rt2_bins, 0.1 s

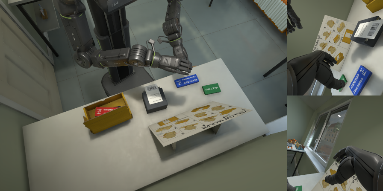R 469 50 1103, 35 64 -69, 72 29 63, 52, tips 13 7 105, 18 72 105, 4 72 105, -10 72 102, -24 74 92. L 397 140 943, 29 28 -91, -86 50 -12, 53, tips 12 -7 104, 18 -72 106, 3 -72 105, -10 -72 102, -23 -73 92. Base. Camera 694 -326 1740, -31 23 -92, 59 81 0

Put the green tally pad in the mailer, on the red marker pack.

0 128 128 128 128 128 128 89 128 128 128 128 128 128 128 128 128 128 128 128 128 128 128 128 128 128 128 128 128 87 128 128 128 128 128 128 128 128 128 128 128 128 128 128 128 129 131 129
